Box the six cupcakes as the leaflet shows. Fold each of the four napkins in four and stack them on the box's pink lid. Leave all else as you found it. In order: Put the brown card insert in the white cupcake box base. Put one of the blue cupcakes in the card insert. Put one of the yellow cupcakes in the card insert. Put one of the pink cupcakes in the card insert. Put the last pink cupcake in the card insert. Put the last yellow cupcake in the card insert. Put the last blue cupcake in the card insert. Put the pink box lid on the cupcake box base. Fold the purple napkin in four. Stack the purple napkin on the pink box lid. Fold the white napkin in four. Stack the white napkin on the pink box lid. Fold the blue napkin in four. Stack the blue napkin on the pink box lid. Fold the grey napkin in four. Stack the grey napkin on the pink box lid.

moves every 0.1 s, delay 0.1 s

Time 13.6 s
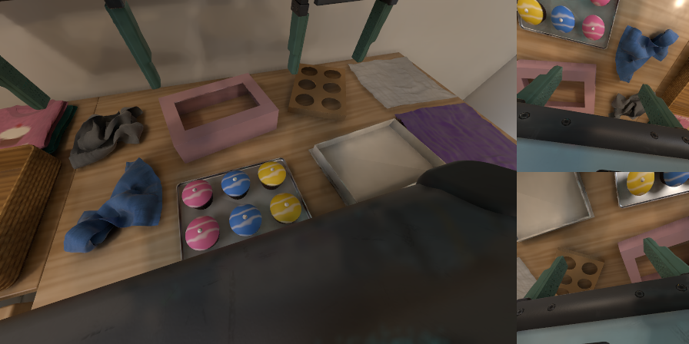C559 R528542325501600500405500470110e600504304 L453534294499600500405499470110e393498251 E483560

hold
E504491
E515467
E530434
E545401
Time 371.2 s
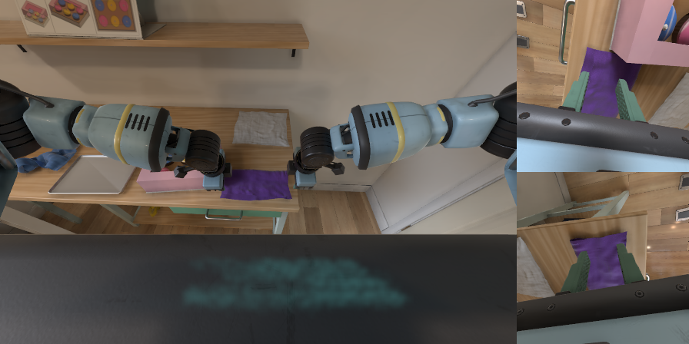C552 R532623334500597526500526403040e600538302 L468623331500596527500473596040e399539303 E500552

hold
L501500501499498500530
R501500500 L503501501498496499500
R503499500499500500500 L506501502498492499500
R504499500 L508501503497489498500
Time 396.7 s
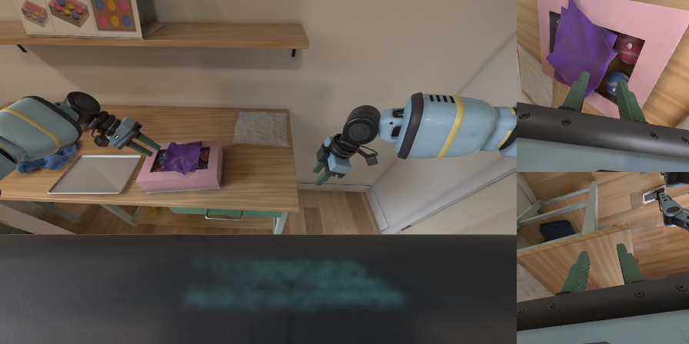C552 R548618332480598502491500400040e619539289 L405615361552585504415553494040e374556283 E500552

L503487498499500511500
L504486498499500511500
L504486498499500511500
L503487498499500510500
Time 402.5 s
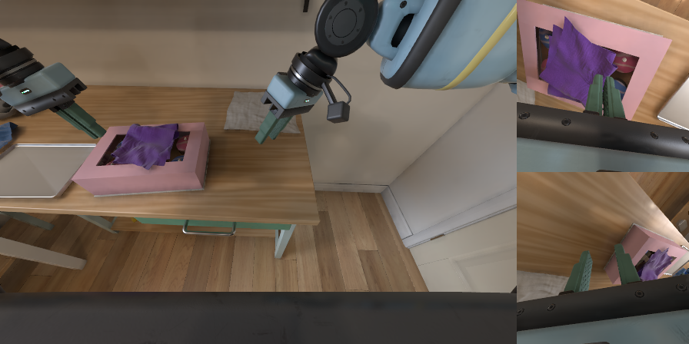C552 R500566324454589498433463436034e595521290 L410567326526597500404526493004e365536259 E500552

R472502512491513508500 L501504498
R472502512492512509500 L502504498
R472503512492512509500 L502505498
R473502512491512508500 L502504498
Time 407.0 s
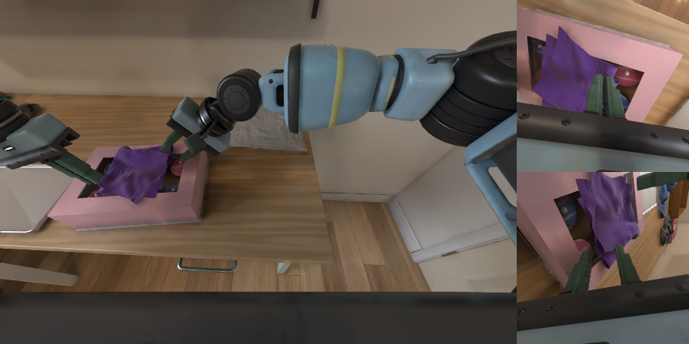C552 R451574317423564500436423500034e567526298 L416575299526596499404526493004e356539239 E500552

R501500487 L501499488 B513501500
R501500489 L502499489 B512501500
R501500490 L501500490 B510501500
R501501491 L501500491 B508501500
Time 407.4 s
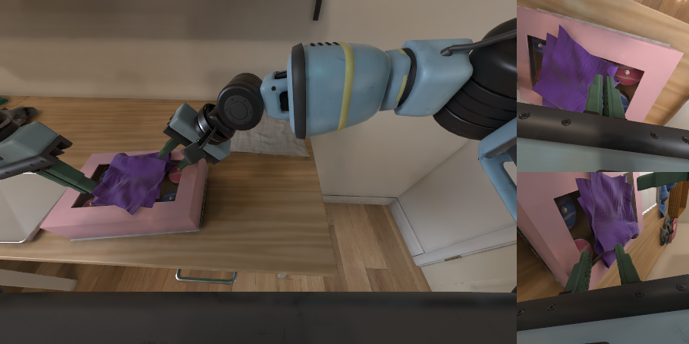C552 R452574312423564500436423501034e568523297 L416575294526596499404526493004e355540235 E500552

R501499493 L501500493 B507501500
R501500495 L501500495 B505501500
R500500497 L500500497 B503501500
R500500498
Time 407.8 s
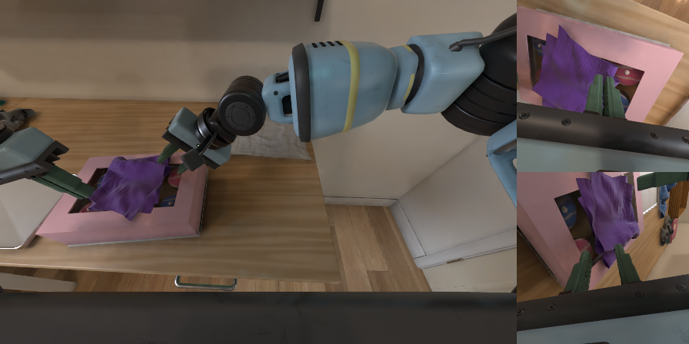C552 R452574310423564500436423501034e568521296 L416575291527596499404526493004e354540234 E500552

hold
hold
R500500500 L501500500500500501500
hold
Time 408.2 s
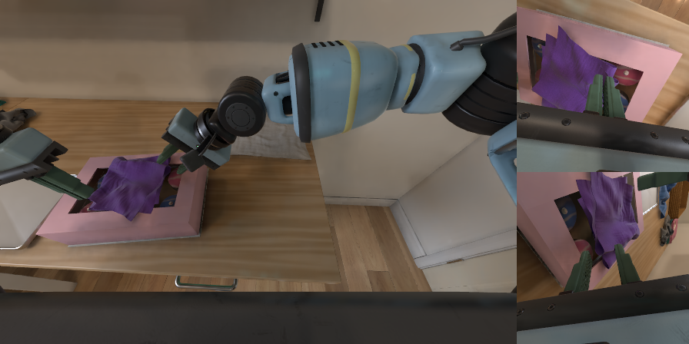C552 R452574309423564500436423501034e568521297 L417575291526597499404526493004e354540234 E500552

L500500500
hold
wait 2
Re501508502
Re504514503
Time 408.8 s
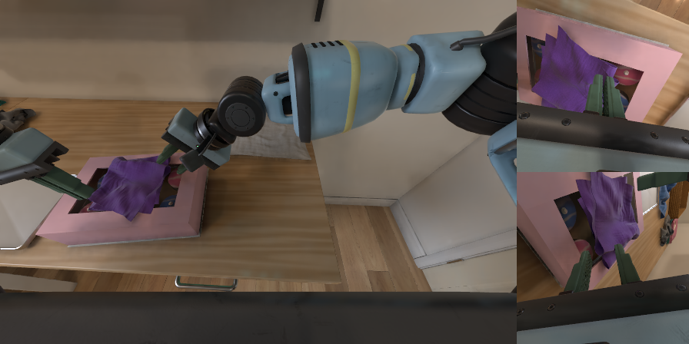C552 R452574309423564500436423500034e569523297 L417575291526597499404526493004e355539234 E500552

R501500501500500500510e503515503
R500500500501499499500e502511502
R499499500502498499500e499505501
R499498500505495498500e497499500 L500500500500500499500
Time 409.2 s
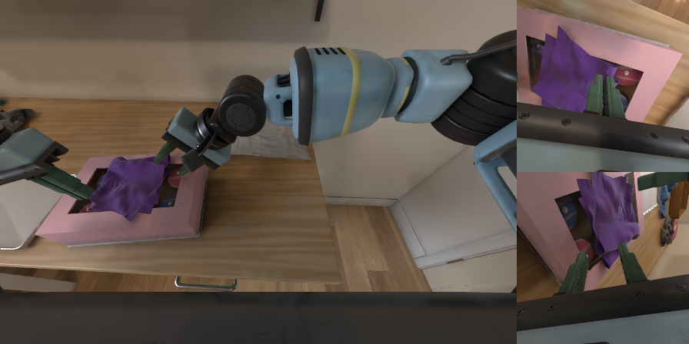C552 R452574309424565500435424499044e569527298 L417575291526597499404526493004e355539234 E500552

R499498500508492497500 L500501500500500498500
R498498500510490496500 L500501500500500498500
R498498500510488495500 L500501500500500497500
R498498500511488494500 L500501500500500497500
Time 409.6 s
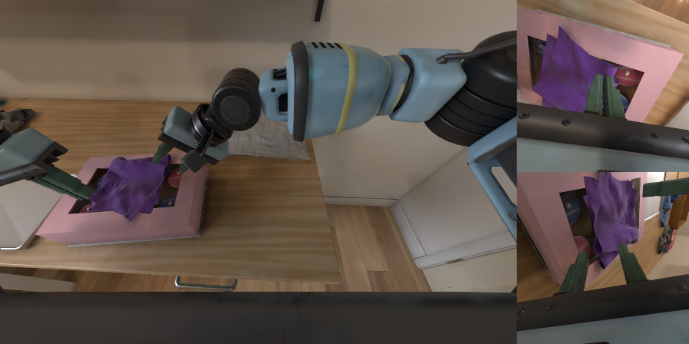C552 R451573309427569498433428481044e567527298 L417575291528596499404528493004e354540233 E500552

R498498500512488495500 L499501500500500498500
R498497500512488495500 L499500500500500498500
R498497500511488494500 L500500500500500497500
R498497501511488495500 L500501500500500497500
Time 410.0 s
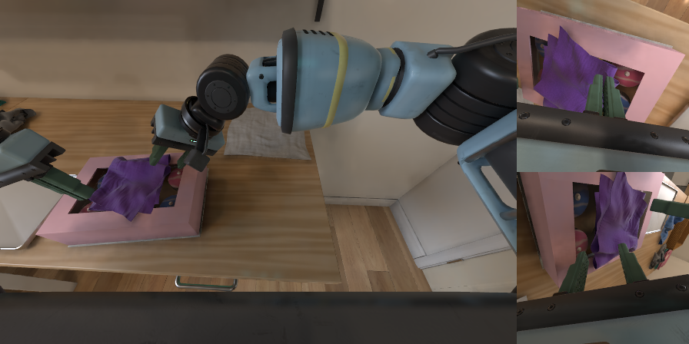C552 R451572309434575498433440457044e562526298 L416576291532595499405532493004e354540231 E500552

R498498501511488495500 L500501500500500498500
R498498501511488495500e488491498 L500501500501500498500
R497497501511488495500 L500501500501500497500
R497499500511487494500 L500501500500500497500
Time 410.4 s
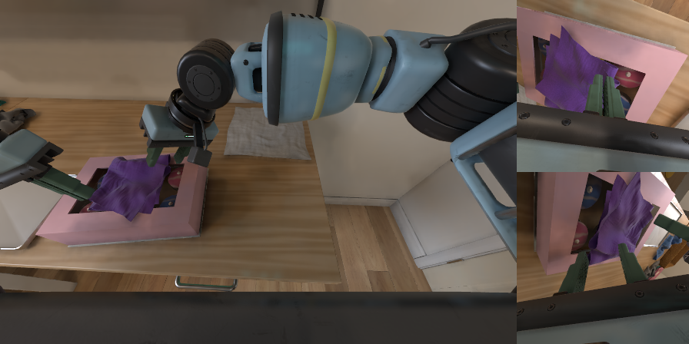C552 R450571310440580499439453436044e558523297 L416576291536593500407536493004e354540229 E500552

R497501500510487493500 L500500500500500498500
R496501500509487494500 L500500501500500498500
R496502500508487494500 L500501500500500497500
R496503500508487493500
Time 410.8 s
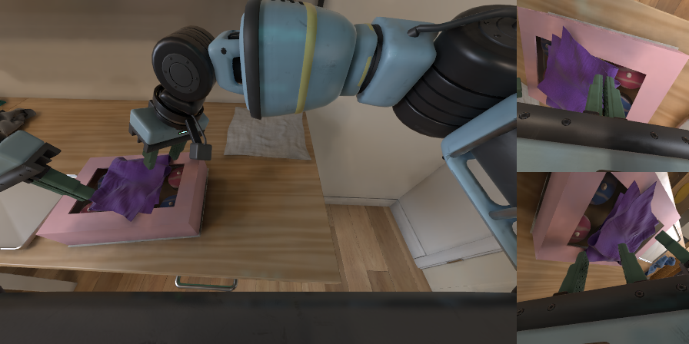C552 R448571310448585499450469419044e552522297 L417576292539592500408539493004e353540228 E500552

R495502500509486493500 L499501500
R495502501509486493500 L499502500
R495502501509487493500 L500502500
R496502500509487494500 L500502500
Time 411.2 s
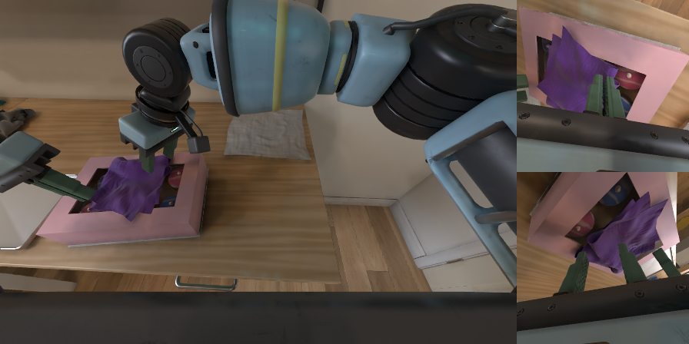C552 R446572310458591501467485407044e544522295 L416577291540592500409540493004e353541228 E500552

R496503500508487494500e486495495 L500502500
R496507501507489495500 L500502500
R496512501505492496500e489507499 L500502500
R498516501503495497500e495516502 L500503500
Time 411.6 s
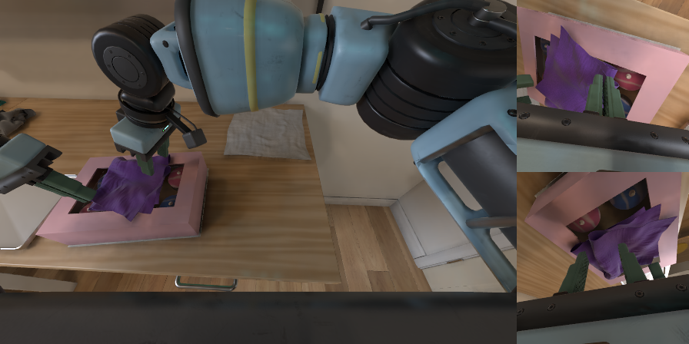C552 R444574311465593504483498401044e539522294 L416578291540592500409540493004e353541228 E500552

R499517500e498516503 L500503501
R499513500
R499507500 L500501500
R500504500
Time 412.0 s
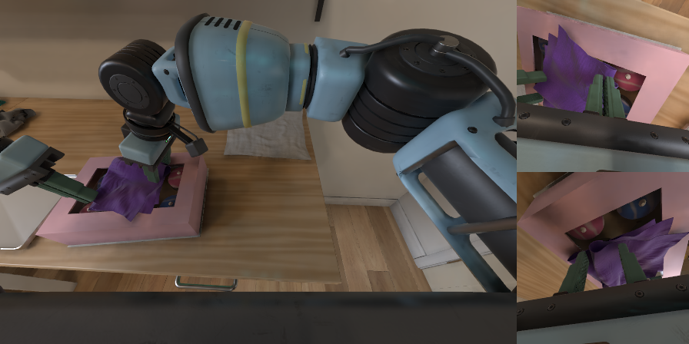C552 R444581311466594505486500401044e538527295 L416579292540591500409540493004e353541228 E500552

hold
hold
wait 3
L500501500
L500502500
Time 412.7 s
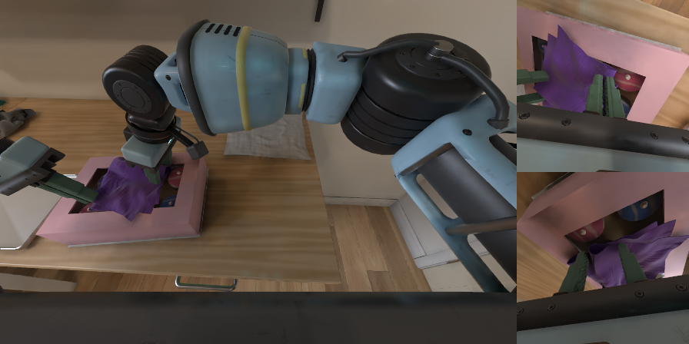C552 R444581311466594505486500401044e538527295 L416579292540592500409540493004e353541228 E500552

L500503500
L500503500
L500502500
L500500500
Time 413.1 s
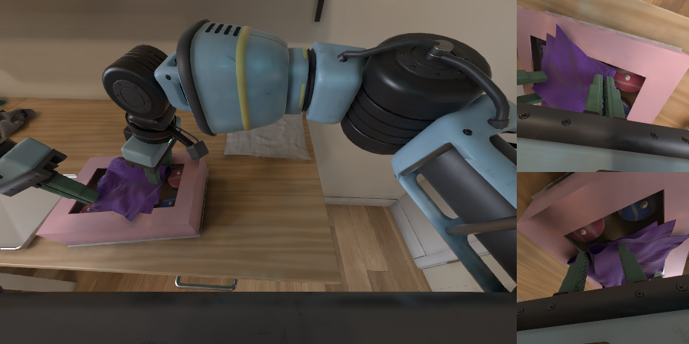C552 R444581311466594505486500401044e538527295 L416580292540591500409540493004e353541228 E500552

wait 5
R500500502500500500492
R500500503500500500484
R500500503
R501500503500500500492
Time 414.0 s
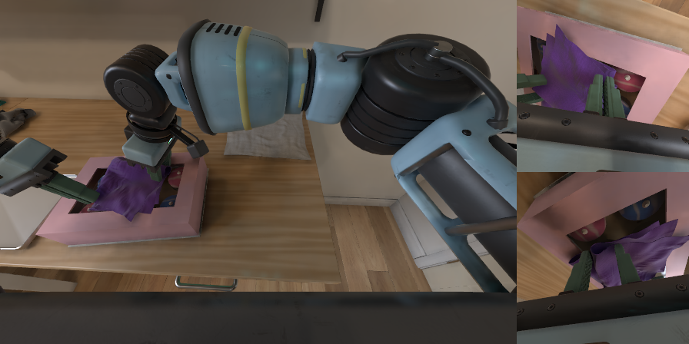C552 R444581312466594505486500401028e538527295 L416580292540591500409540493004e353541228 E500552

R501500504
R501500504500500500490
R500500504500500500490
R500500504500500500495
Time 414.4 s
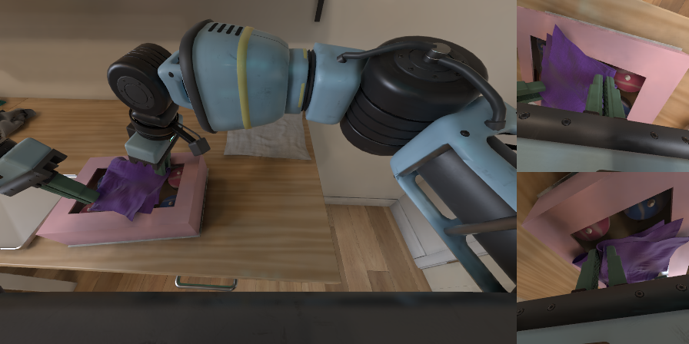C552 R444581313466594505486500401010e538528295 L416580292540591500409540493004e353541228 E500552

R500500503500500500495
R501501503
hold
R500500502
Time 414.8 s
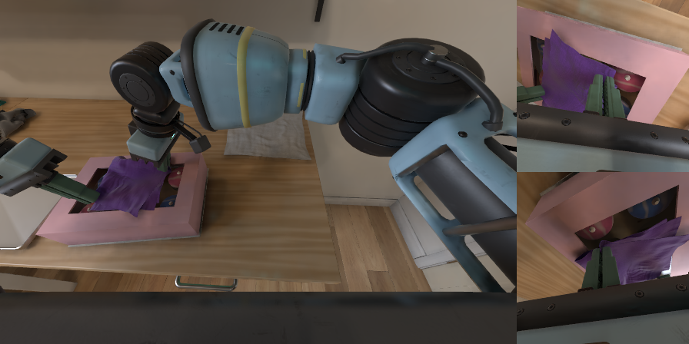C552 R444581314466594505486500401002e538528295 L416580292540591500409540493004e353541228 E500552

hold
hold
hold
hold
Re500508502
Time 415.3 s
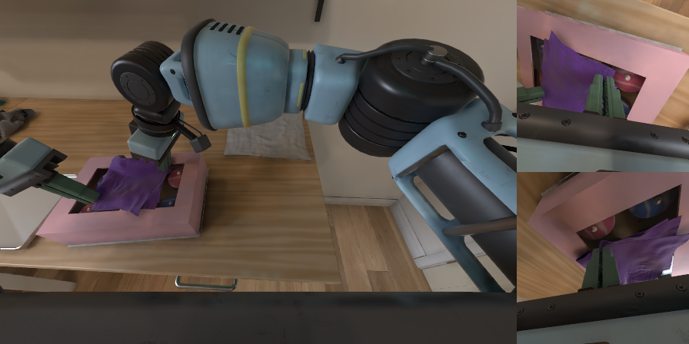C552 R444581315466594505486500401002e538528295 L416580292540591500409540493004e353541228 E500552

Re500515502
Re500515502
R500500502 L500500500500499499500
R500501503e499506500
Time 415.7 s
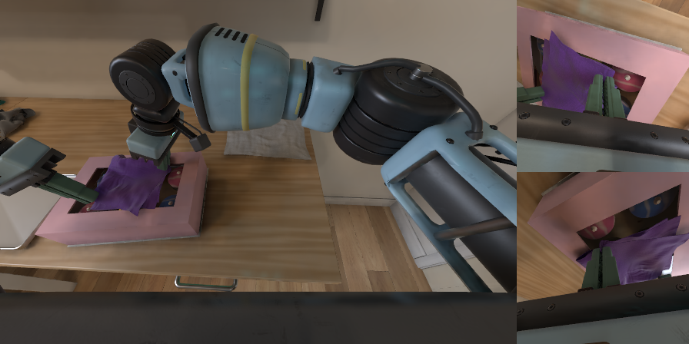C552 R444581315466594505486500401002e538533295 L416580292541591500409541493004e353541227 E500552

R499500504e497506500 L500500500500500500500
R498499505
R498499505
R498498505 L500500500
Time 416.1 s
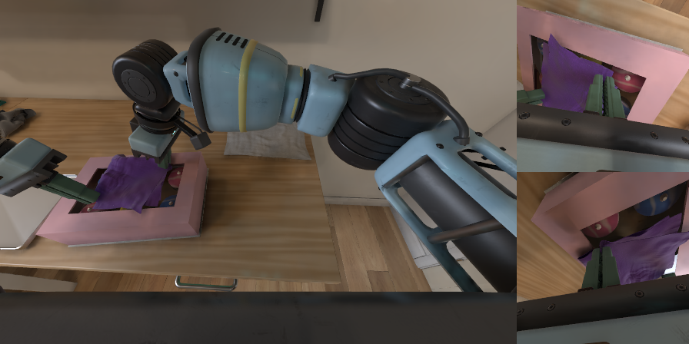C552 R444580317466594505486500401002e537534295 L416580292541591500409541493004e353541227 E500552

R498499505
R499499505
R499499504
hold
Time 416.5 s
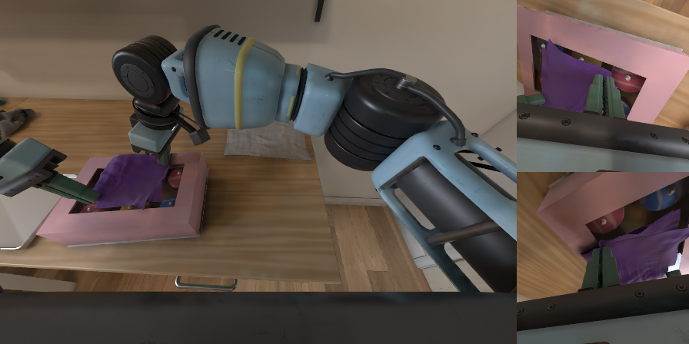C552 R443580319466594505486500401002e535535295 L416580292541591500409541493004e353541227 E500552

R500500501
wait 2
R500500502500500500518
R500500504
R500500503e498504500
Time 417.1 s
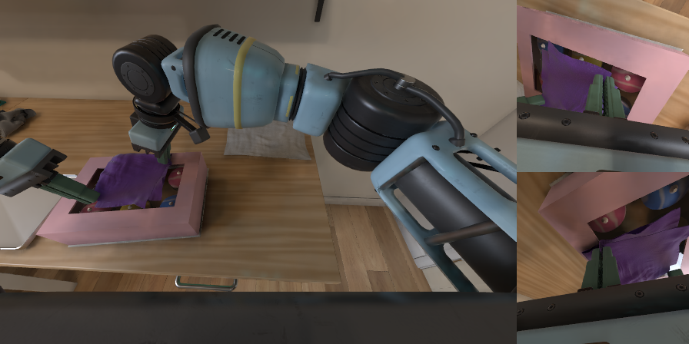C552 R443580320466594505486500401017e535535295 L416580292541591500409541493004e353541227 E500552

R500500502e499504500
hold
hold
hold
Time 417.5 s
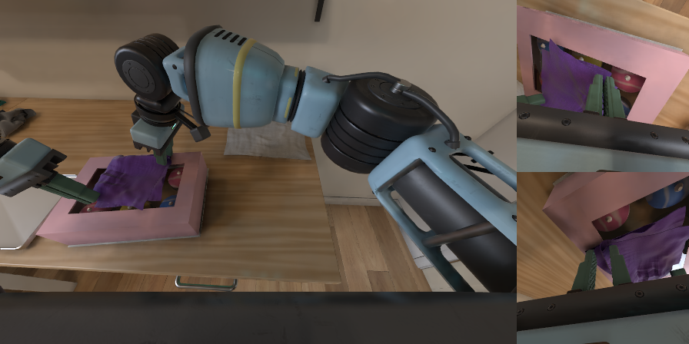C552 R443580320466594505486500401020e535536295 L416580292541591500409541493004e353541227 E500552

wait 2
R502498501500500499525 L500498500
R504495501 L499495500
R507490502500499498500 L499489500
R511487503500498497500 L499485500
R515483505500498496500 L499482502500501502500
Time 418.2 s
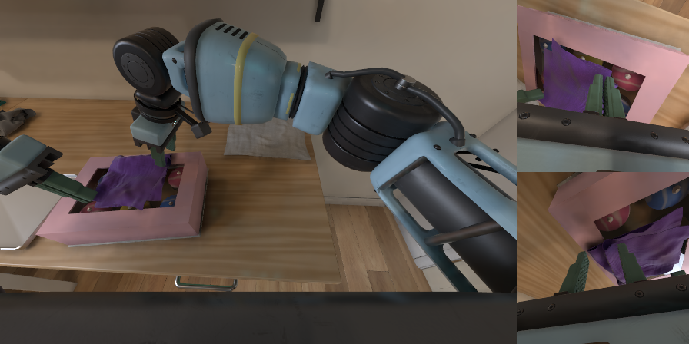C552 R445577321469595504487500401045e536533295 L416577292541591500409541493004e353540228 E500552

R517482505499497496500 L498481504500501505500
R519483505499497495500 L498480506501502509500
R520485506500497494500 L498481508501503512500
R520489507500496494500 L499484509501504512500
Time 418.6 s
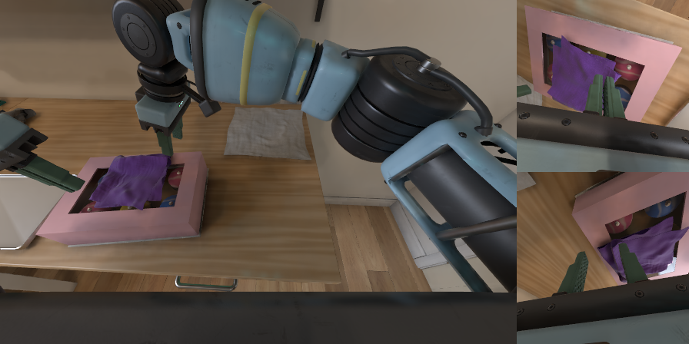C552 R453569323475597502492500400045e538529295 L415568294531595500405531496004e355539236 E500552

R518493506499496494500 L499487508500503510500
R513496504499498496500 L499490505500502507500
R508498502500499497500 L499494503500501504500
L499498501500501502500
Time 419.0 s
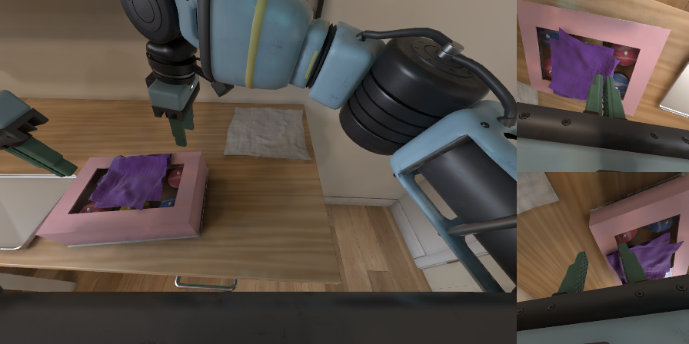C552 R460566325482598500496500400045e539527295 L414563297518598500402518500004e357537243 E500552

R501500500
L500500500
hold
hold
B505495500
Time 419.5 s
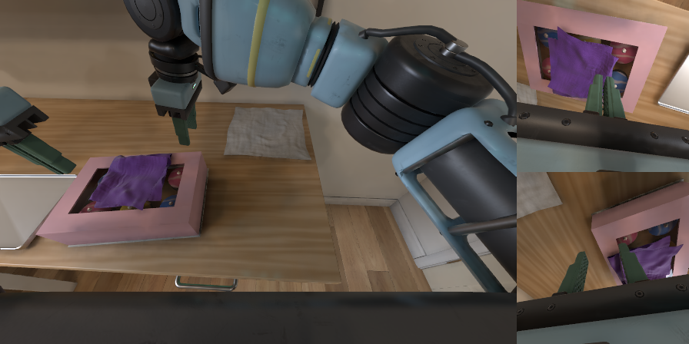C552 R461566326483599501496500400045e539527295 L414563297517598500402517500004e357537244 E500552

B512487500
B516482500
B516482500
B510488500
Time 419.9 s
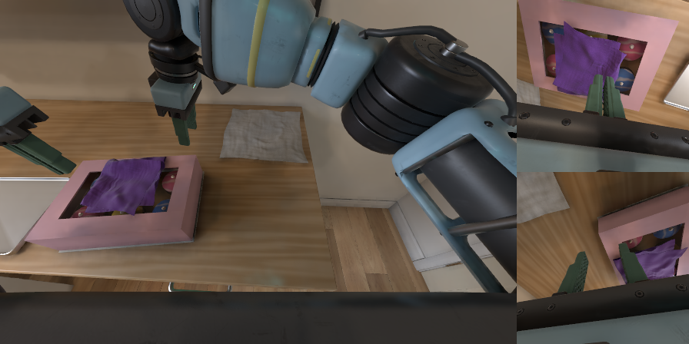C552 R461566326483599501496500400045e540527295 L414563297517598500402517500004e358537244 E500552

L498500498
hold
hold
hold
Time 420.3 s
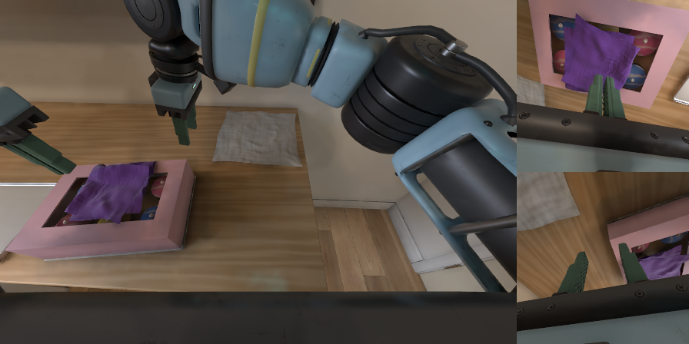C552 R461566326483599501496500400045e540527295 L415563297517598500402517500004e358537244 E500552

hold
hold
hold
R503500500500500500505 L503500502500502500540
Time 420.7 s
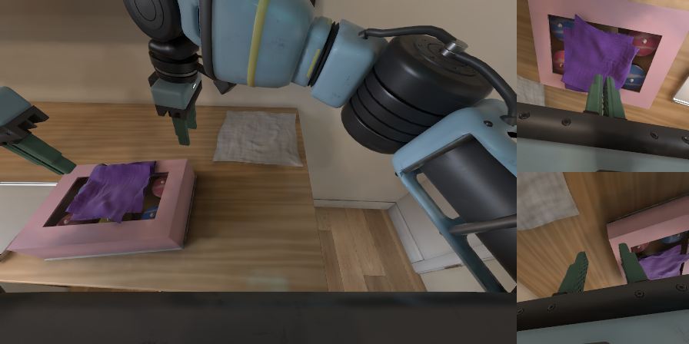C552 R461566326483599501496500400045e539527295 L414563297517598500402517500004e357537244 E500552

R507501501 L507501504500504501540
R514502503500500499500 L512502508501508502538
R519502503 L517502511501512502500
R523503503500500499500 L522502514501514502500
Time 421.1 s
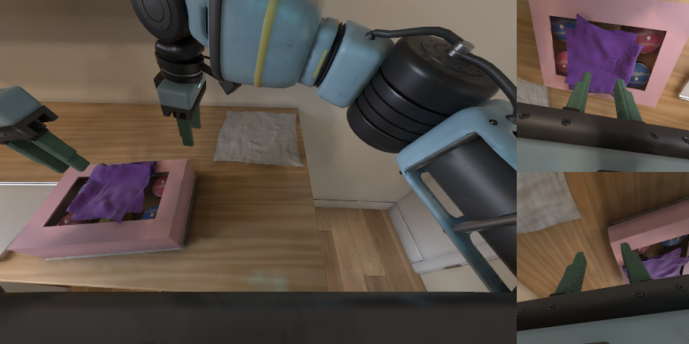C552 R465567326484599501496500400050e545527296 L418563299516599499402516510048e360537251 E500552

R526503504500501498500 L525503516502516503500
R528503504 L526503517502517503500
R528503504500500498500 L526503517502517503500
R527503504e524499502 L526503517502517503500
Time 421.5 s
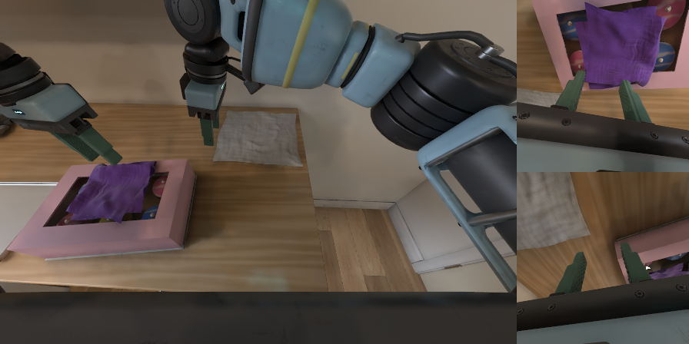C552 R476568328486599501495501400050e555529298 L429564306511599498406511534050e368536264 E500552

R527503504499500498500 L525502516502516503500
R528503504 L525502516502516503500e522493525
R527504504500500498500 L526503517501517503500e521485522
R527504504 L526503517502517503500
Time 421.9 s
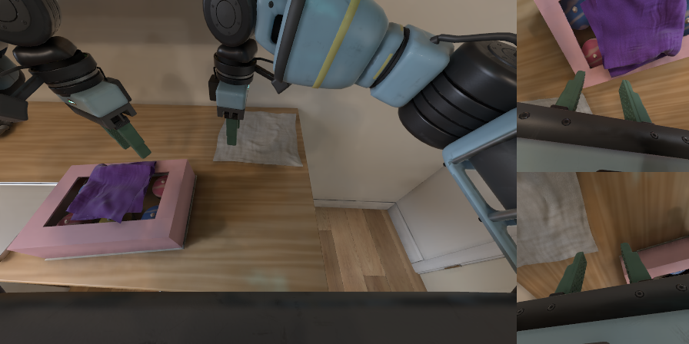C552 R488569329488599500495500400050e565529298 L440565313505600498418506556050e378532275 E500552

R527503504500501498500 L525503517502517503500
R526505505 L522507517501517503500
R525505506500500498500 L521508518502517502500
R523506506500500498500 L519509517501517501500
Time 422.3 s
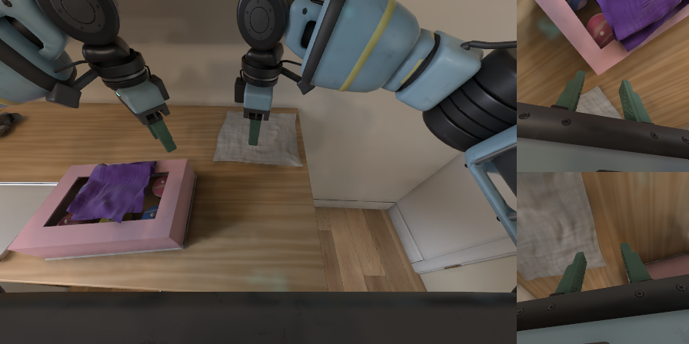C552 R500571331491600501495500400050e574531298 L450568321500600499435501576050e388532284 E500552

R522506507500500498500 L517510516501517500500
R521507508500500497500e511499498 L516512517501517500500
R520508509500501497500 L515513517500517500500
R519508509500501497500 L515513517500517500500
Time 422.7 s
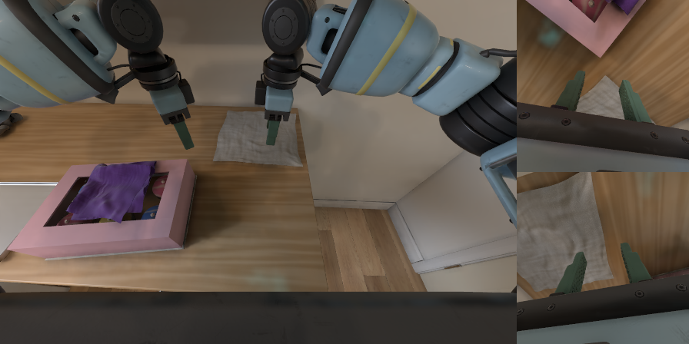C552 R510574334494600501495500400050e580531297 L458572329500600500457500590050e396535289 E500552

R519509510 L514514517500517500500
R518509512500500497500 L513513518501517500500
R516509513 L512512520501516499500e517502508
R514510517500500498500 L511512524500513499500
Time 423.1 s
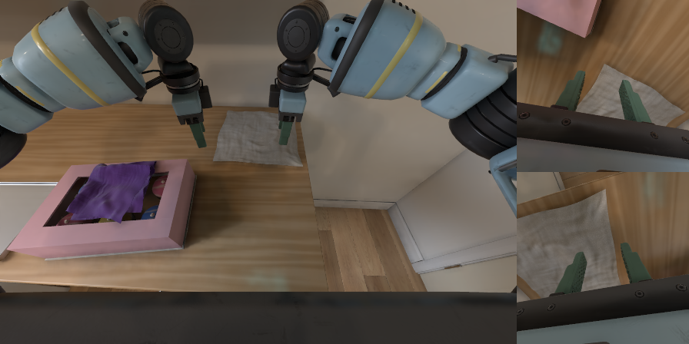C552 R518578339498600500494500400050e582533297 L464578337500600500482500598050e404537293 E500552

R514511522 L511512529500510500500
R511510527500500499500 L509512533500508500500
R508509530 L507510536501506500500
R505510532 L505510537501505500500
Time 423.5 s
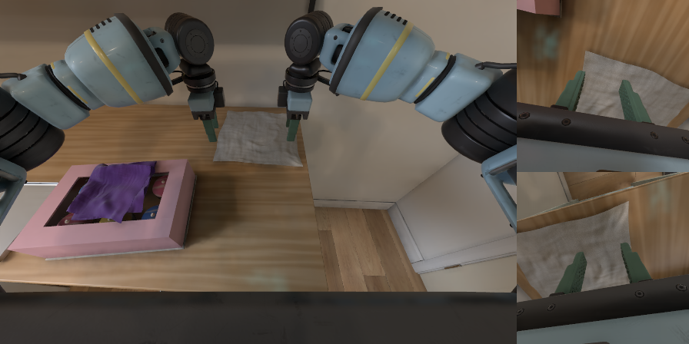C552 R523583349500600500494500400050e578536298 L468583350500600499497501600050e416539297 E500552

R504510532 L505510536500505500500
R504508529 L505509532500504499500
R504507525 L504508528501504500500
R502505517 L502505520501503500500
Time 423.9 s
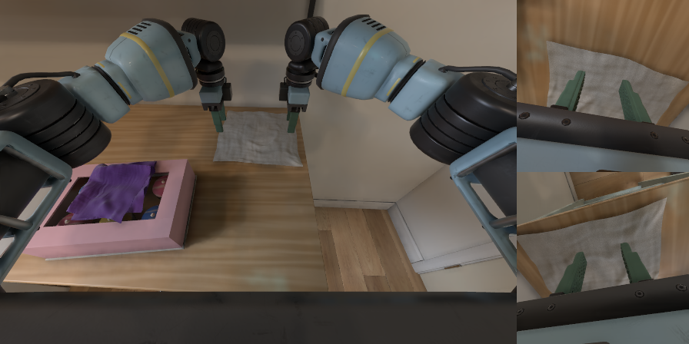C552 R525587363500600500494500400050e567538299 L470587365500600499504501600050e434539300 E500552

R501503510 L502503512
R501501505
hold
hold
